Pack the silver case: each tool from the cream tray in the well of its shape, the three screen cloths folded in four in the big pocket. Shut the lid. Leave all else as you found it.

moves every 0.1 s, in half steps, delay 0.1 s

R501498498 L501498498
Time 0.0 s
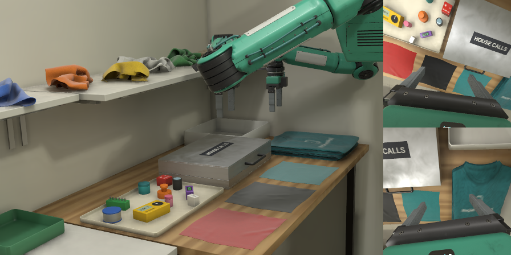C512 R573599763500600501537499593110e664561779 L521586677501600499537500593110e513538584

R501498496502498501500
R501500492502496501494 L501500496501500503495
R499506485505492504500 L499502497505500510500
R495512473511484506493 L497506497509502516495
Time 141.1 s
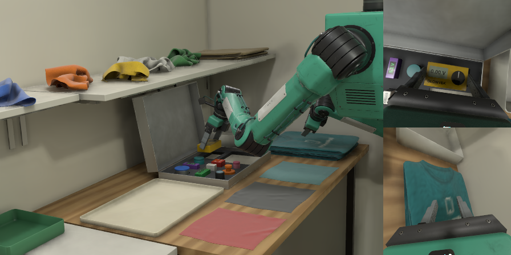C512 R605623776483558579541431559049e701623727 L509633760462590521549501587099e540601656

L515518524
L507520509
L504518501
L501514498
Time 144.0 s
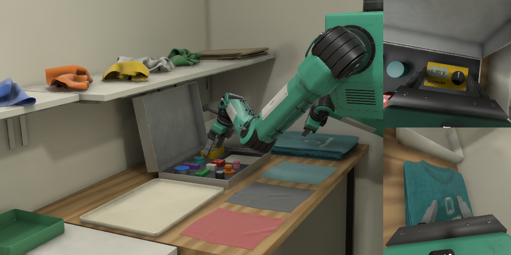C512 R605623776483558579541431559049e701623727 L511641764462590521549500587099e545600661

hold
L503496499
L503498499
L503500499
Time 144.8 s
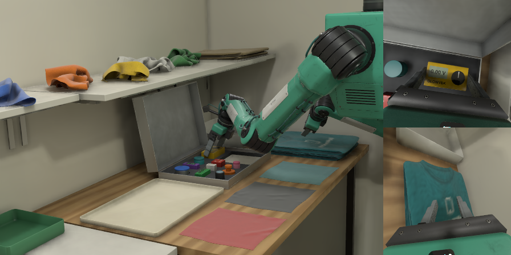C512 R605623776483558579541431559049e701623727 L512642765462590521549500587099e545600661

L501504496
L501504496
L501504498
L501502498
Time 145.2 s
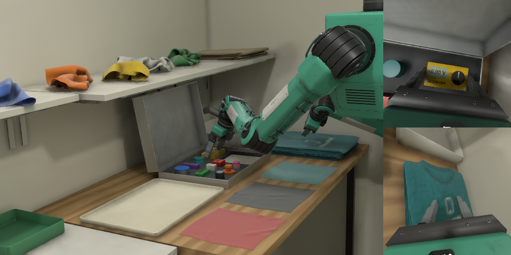C512 R605623776483558579541431559049e701623727 L512644765462590521549500587099e546601661

hold
hold
L501500498500500500511
L501498498
hold
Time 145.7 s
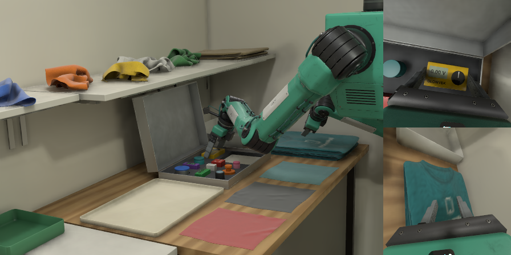C512 R605623776483558579541431559049e701623727 L512643765461590521549500587108e546601661

L501498498
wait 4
L501494498
L501488498
L501476498
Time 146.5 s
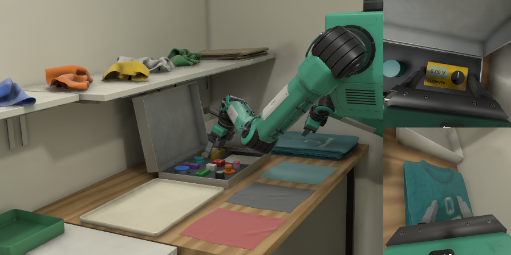C512 R605623776483558579541431559049e701623727 L512643765462590521549500587110e546601661

L501466496
L508462490
L516460480
L530466462500502500500
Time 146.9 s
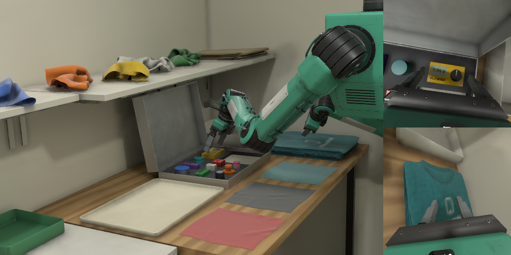C512 R605623776483558579541431559049e701623727 L513636764462590521549500587110e545600661

L542474447498506499493
L553484434497512497500
L561490428497518497500e496538439
L565496425497522497493e496536435
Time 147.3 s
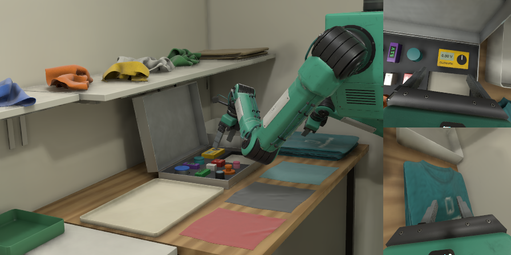C512 R605623776483558579541431559049e701623727 L523631753464590523555500584103e545607653

L568498422495524496500e500536434
L568498422496524494493e503534437
L568498422496526494500e503530437
L569498420495526496493e502526439
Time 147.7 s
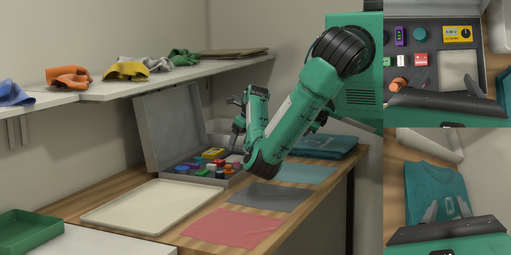C512 R605623776483558579541431559049e701623727 L537630737471592527568500573089e545615639

L568498422495524496500e504522442
L563498429495522496493
L554498437495520496500
L539500456497514497493
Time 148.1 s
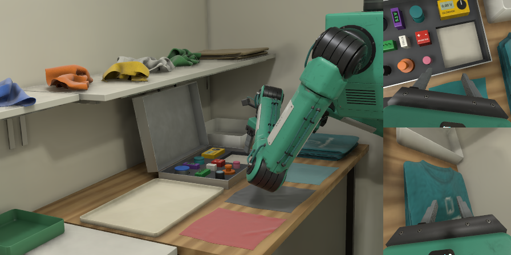C512 R605623776483558579541431559049e701623727 L551630721478593529580500560075e546620626

L521500476499508497500
L510500491499504497492
hold
hold
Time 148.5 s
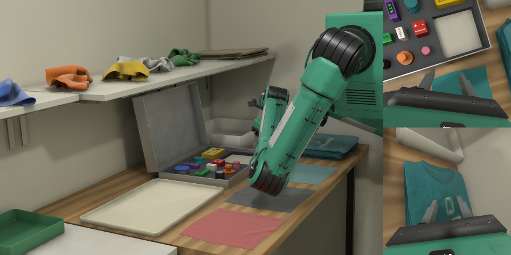C512 R605623776483558579541431559049e701623727 L555630717481594529583500555060e546621621

hold
hold
R501492498e498494499 L499492497e498492499
R501480498e497482501 L499480497e498480499
R501468498e499470502 L501468498e498468499
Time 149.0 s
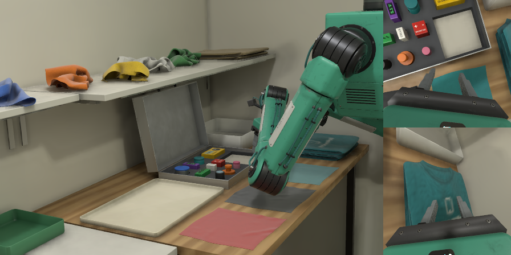C512 R605622776483558579541431559049e701623727 L554629717481594529583500555060e546621621

R501458496e497462501 L501458496e499460502
R501448496e495460502 L501450496e499456504
R501444498e493460502 L501446498e498456506
R501452498e496460501 L501452498e499458504
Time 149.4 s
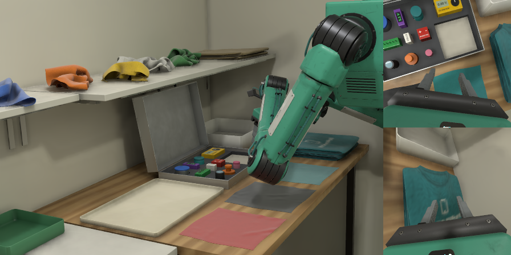C512 R605612776483558579541431559049e701615727 L554619717481594529583500555060e546613622

R501456498e497460501 L501458498e499458502
R501460498e499460502 L501462498e500460500
R501458498e497460501 L501460498e500460500
R501458498e497460501 L501458496e500460500
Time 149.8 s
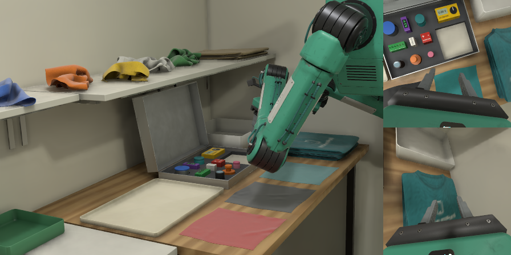C512 R605603776483558579541431559049e701606727 L554610717481594529583500555060e546604622

R501460498e498460499 L501460496e500460500
R501460498e498460499 L501460498e500460500
R499458497e498460499 L501460498e500460500
R499456497e497458501 L501458498e500458500
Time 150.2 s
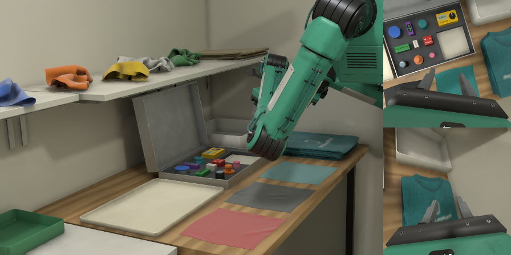C512 R605594776483558579541431559049e701598727 L554602717482594529583500555060e546595622

R501456496e499458502 L501456496e500456500
R501458496e500458500 L501458496e500458500
R501458498e500458500 L501458498e500458500
R501464498e503458499 L501466498e501460498
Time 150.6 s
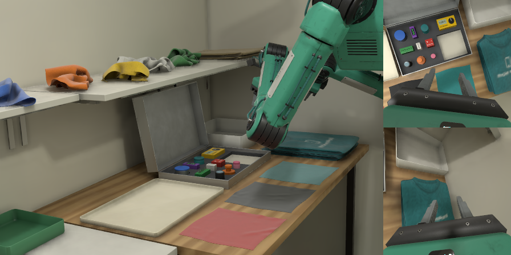C512 R605585776483558579541431559049e701589727 L555593717482594529583500555060e546586622

R501476498e503466499 L501476498e501468496
R501488496e501482498 Le501484498
hold
hold
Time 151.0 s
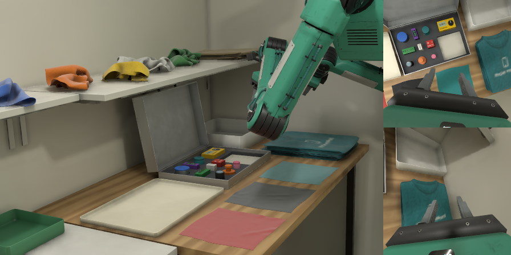C512 R605582776483558579541431559049e701582726 L555589717482594528583500555060e546580621

hold
hold
L501496496
B499508502
B498521506
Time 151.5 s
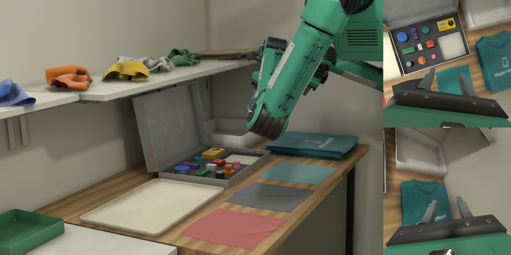C512 R605581776483558579541431560049e701582726 L555589717481594529583500555060e546580621

B496536511
B495548515
B494555516
R499496496 B495554516
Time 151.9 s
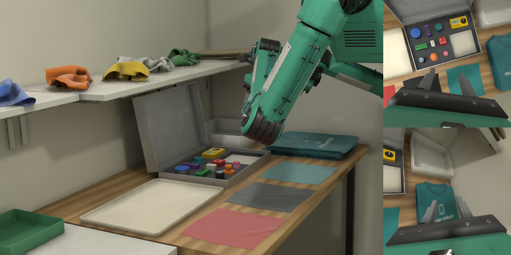C512 R589581756480558579538431561049e688582711 L542589695480594528581499559060e537580599

B495547514
B496536511
B498521507
hold
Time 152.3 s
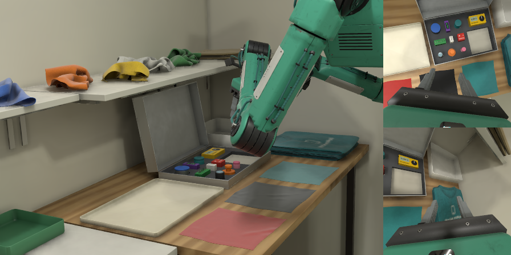C512 R578581740478558578536430562049e680582700 L533589678480594528579499561060e532580584

hold
hold
hold
hold
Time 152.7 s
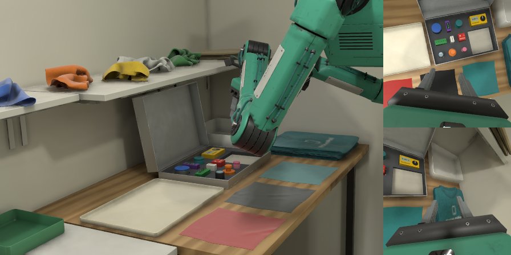C512 R578582741477558578536431562049e678582699 L533589679479594527579500561060e532580582

hold
hold
hold
R503502499498498499500 L504500499500502500500
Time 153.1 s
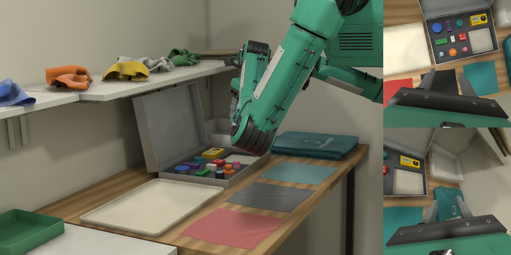C512 R578581740477558578536431562049e678582699 L533589678479594527579500561060e531580582

R504506495497494497500 L506504500500504500500
R507516492494488494500 L513512500498510499500
R510526491491482488500 L522522504496516501497
R510534491488478485500 L531530509494522500500
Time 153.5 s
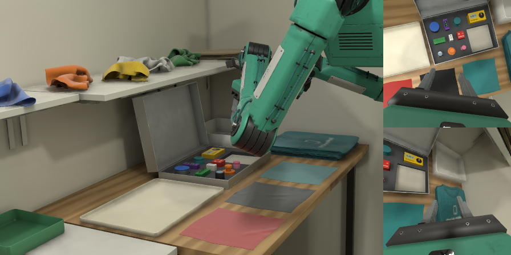C512 R579585740474563573527432568049e682579701 L535592679481594527583501556057e532580582

R512538489486474485497 L535534510494526500500
R512540489486472485500 L536536511494528500500
R513540488486474485500 L536536511494530500496
R514540486486474485500 L536536511494530500500
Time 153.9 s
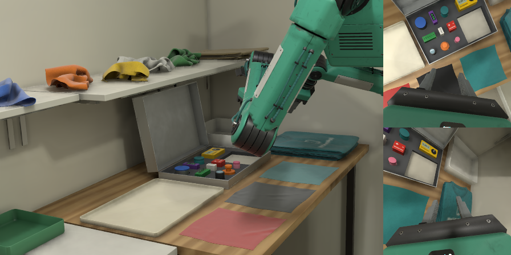C512 R582594738469573561505437578046e690573708 L543600682487596525593503537053e532580583

R514538486484472484500 L537538509494528500500
R515538488484472484500 L537536509494528500500
R515538488486474485500 L536536511492528499497
R515540486486474485500 L536536511492528499500
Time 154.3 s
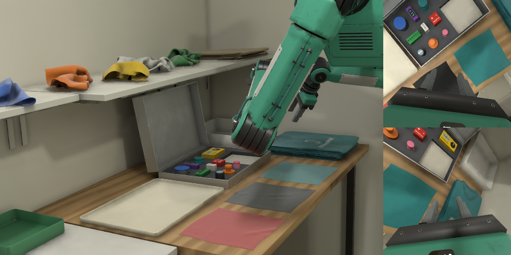C512 R584602736468582548484446582046e694567714 L550607684491597523598504519050e532580585

R515540486484472484497 L536536511494528500500
R517538487484472484500 L537536509494528498500
R517538487485472482500 L537538509494530498496
R517538489487474483500 L535536508494530500500
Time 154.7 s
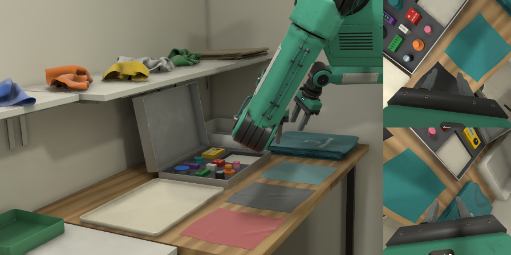C512 R588612734471591530458460582043e697558724 L559617687497598518600504495046e533579589

R515538488486474485500 L535536508494528500500
R517538487484472484500 L537536509494528500500
R517538487484472484500 L537538509494528500497
R517536487486474485500 L535536510494528500500
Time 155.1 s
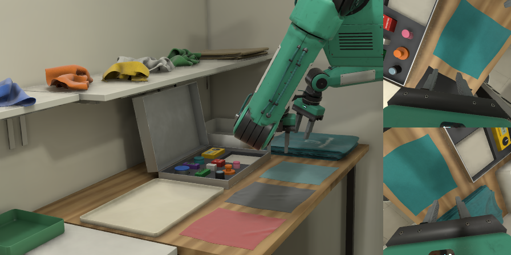C512 R591620732477596517441472576043e696555730 L565624689500599514597504476043e534579593

R517536487486474485497 L535536510492530499500
R519536488484472484500 L535536510494528500500
R519538488484472484500 L533536508494526500497
R519538490486476485500 L528536506496522499500
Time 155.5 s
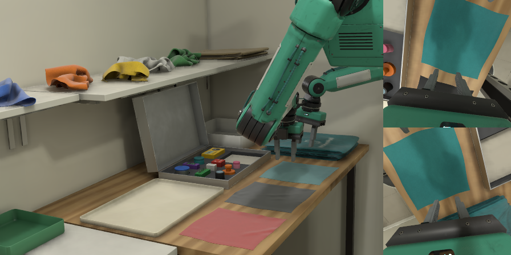C512 R595629730487599503424488564040e693552736 L573632692502600509590502456040e537578600

R516538491490480486500 L520536505496516499500
R509538493493486491500 L513536500498508499500
R505540493495492496500 L505534498
R503536497499496497500 L501530496
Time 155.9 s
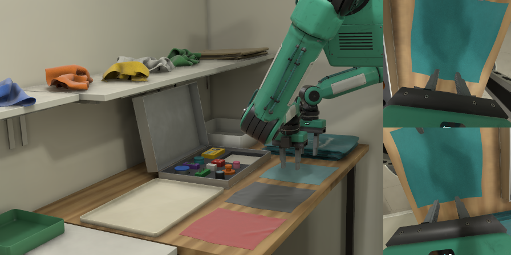C512 R597637729495600494416499554040e688553738 L576640693504600506585500447040e540578603

R503532497 L499524497
R501522498 L501514498
R501510498 L501506498
R501502498
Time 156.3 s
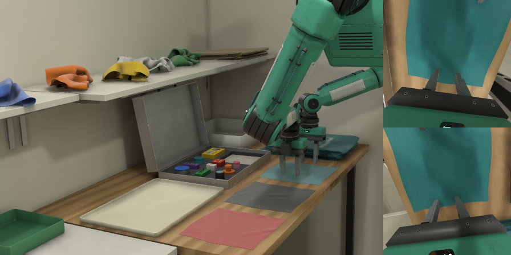C512 R598644728497600494415500553040e687556736 L576645693504600506585500447040e542578603

hold
hold
hold
R498504499 L503506497
R496512499 L506514496
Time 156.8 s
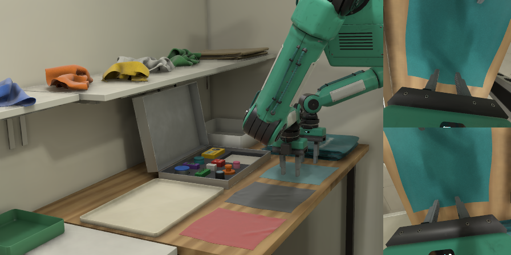C512 R598644728497600494415500553040e687557736 L576645693504600506585500447040e542578603

R498514499 L506516496
R500512500 L501512496
hold
hold
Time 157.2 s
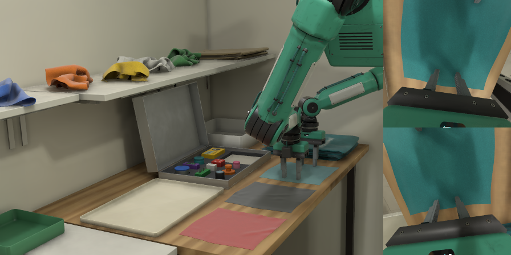C512 R597647729496600494415500553040e686558735 L577648693504600506585500447040e543579603

hold
hold
R501500496
R501502496
L501504496
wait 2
R501504498
R501504498500500500495 L499504497499502502495
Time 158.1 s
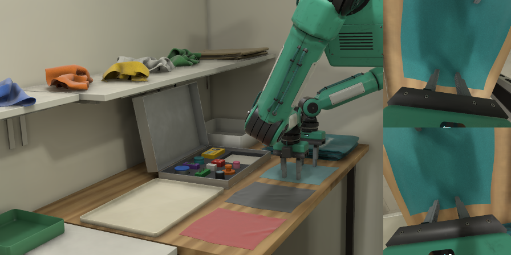C512 R597647729496600495415500553040e686558735 L577648693504600506585500447040e543579603

R501502496
L499502497
hold
R501504498498500499495 L499504497502498501495
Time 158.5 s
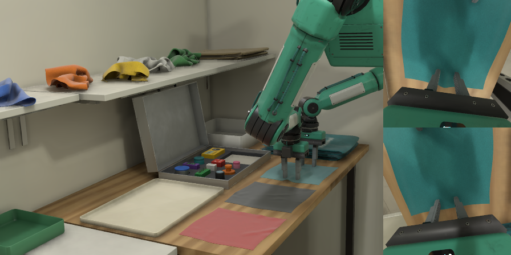C512 R597647729496600495415499553035e686558735 L577648693504600505585500447035e543579603

hold
hold
R501502498
R501502496500500500495 L499504497500500500495
hold
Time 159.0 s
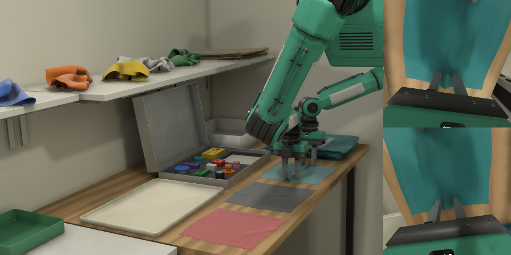C512 R597647729496600494415500553025e686558735 L577648693504600506585500447025e543579603

R501504496
L499502496
R501502498498500499495 L499504496502500501495
hold
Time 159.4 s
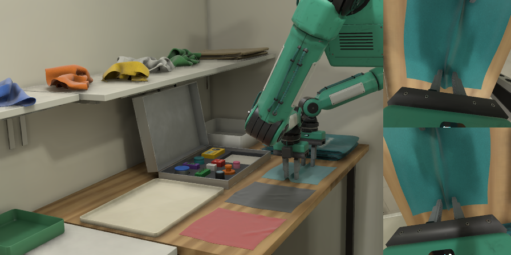C512 R597647729496600494415500553020e686558735 L577648692504600506585500447020e543579603

hold
R503504497
R503504499500500500495 L499504497499500502495
hold
hold
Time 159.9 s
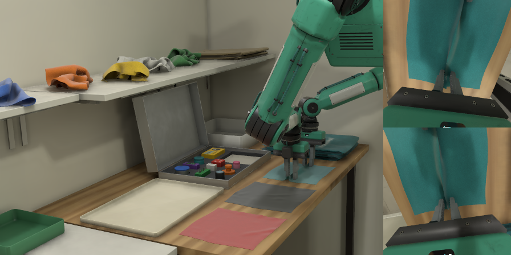C512 R597647729496600494415499553015e686558735 L577648692504600506585500447015e543579603

hold
hold
L499502497
hold
R501502498 L499504497
hold
hold
R503504499
hold
hold
hold
hold
hold
hold
hold
hold
hold
hold
L499502497
hold
L499504497
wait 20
L499502497
hold
L499504497
hold
hold
hold
R501504498501500498495 L499504497500500500495
hold
hold
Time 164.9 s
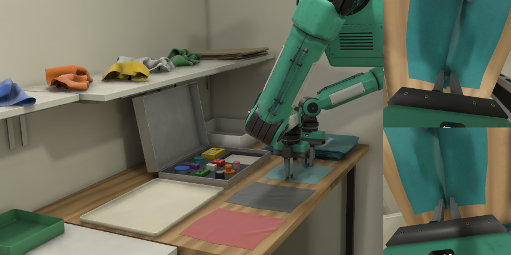C512 R597647729496600494415500553010e685558735 L577648692504600506585500447010e543579603

R503504497 L499504497500500500497
hold
hold
R503504497500500500497
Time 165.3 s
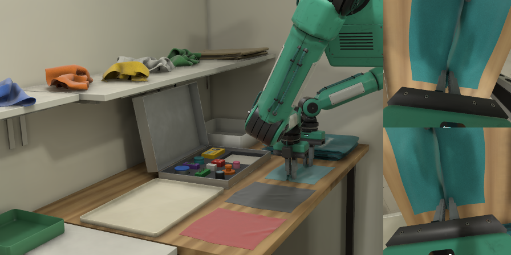C512 R597647729496600494415500553010e686558735 L577648692504600506585500447007e543579603

hold
hold
hold
R501502498498500499495
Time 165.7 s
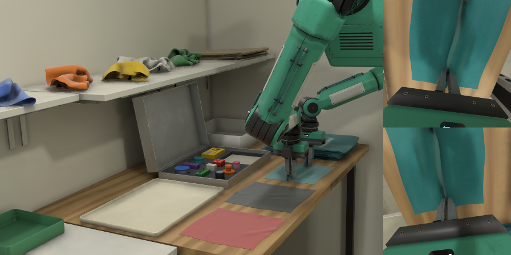C512 R597647729496600495415499553005e686558735 L577648692504600506585500447007e543579603

R501504498
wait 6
R503502499
hold
R501504498
hold
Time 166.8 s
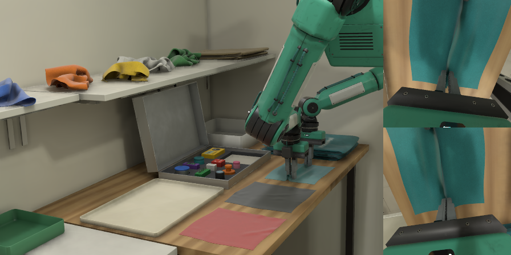C512 R597647729496600494415500553002e686558735 L577648692504600506585500447007e543579603

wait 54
L501498498
hold
hold
hold
L501498498
hold
hold
